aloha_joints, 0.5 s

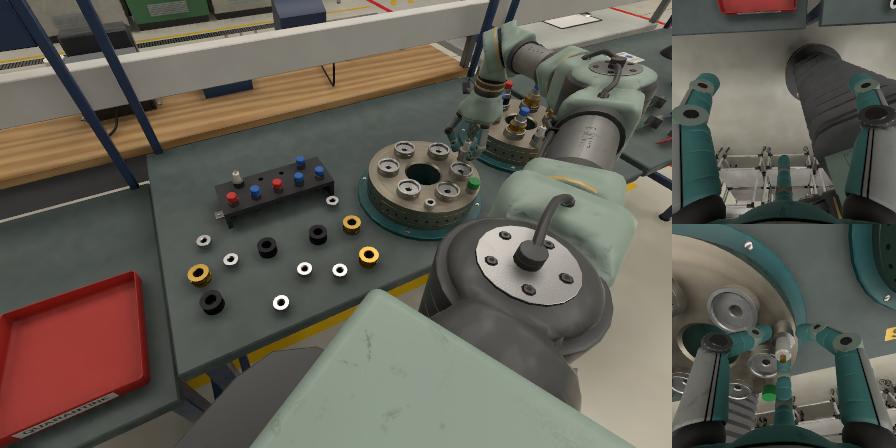R joints 87 96 -96 53 -115 99 -87, 214 -797 103, 0 -1 -100, -97 -24 0, 32, tips 0 -24 146, 21 12 146, -21 12 147. L joints 117 34 -78 117 -103 128 -47, 355 127 364, 0 0 -100, 0 -100 0, 142, tips 0 82 147, 71 -41 147, -71 -41 147. Torso joints 419. Base. Head -53 49. Camera 71 -65 585, 40 -53 -75, -80 -60 0
[2.042, 0.595, -1.368, 2.042, -1.795, 2.232, -0.814, 1.00, 0.000, 0.082, 0.147, 0.071, -0.041, 0.147, -0.071, -0.041, 0.147, 1.522, 1.679, -1.684, 0.932, -2.005, 1.729, -1.527, 0.23, 0.000, -0.024, 0.146, 0.021, 0.012, 0.146, -0.021, 0.012, 0.147, 0.419, 0.000, 0.000, 0.000, -0.925, 0.849]

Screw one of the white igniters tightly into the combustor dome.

[2.042, 0.595, -1.367, 2.043, -1.795, 2.232, -0.814, 1.00, 0.000, 0.082, 0.147, 0.071, -0.041, 0.147, -0.071, -0.041, 0.147, 1.558, 1.678, -1.711, 0.928, -2.013, 1.736, -2.078, 0.22, 0.000, -0.024, 0.146, 0.021, 0.012, 0.146, -0.021, 0.012, 0.146, 0.419, 0.000, 0.000, 0.000, -0.925, 0.849]
